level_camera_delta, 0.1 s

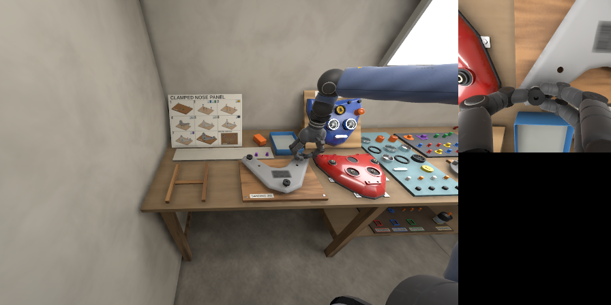R 363 531 601, 0 100 0, -100 0 0, 16, tips 0 -20 157, 15 18 159, -15 19 160. Base. Camera 598, 0 64 77, 100 0 0

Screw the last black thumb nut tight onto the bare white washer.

R500499500500548499485t500521488i500483490m500481490 B500500500
